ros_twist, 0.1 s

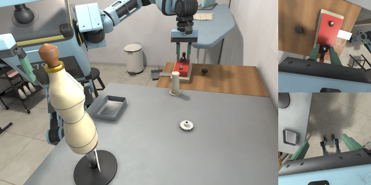R 499 5 192, 0 0 -100, 0 -100 0, 110. L 302 625 68, 10 -6 -99, -49 -87 0, 33. Base. Camera 1003 283 410, -82 14 -56, 23 97 -10

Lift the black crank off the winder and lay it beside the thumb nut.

right_twist: {linear: {x: 0.000, y: 0.000, z: 0.000}, angular: {x: 0.00, y: 0.00, z: 0.00}}
right_gripper: {position: 0.110}
left_twist: {linear: {x: 0.000, y: 0.000, z: 0.000}, angular: {x: -0.01, y: 0.04, z: 0.00}}
left_gripper: {position: 0.018}
cmd_vel: {linear: {x: 0.000, y: 0.000}, angular: {z: 0.00}}
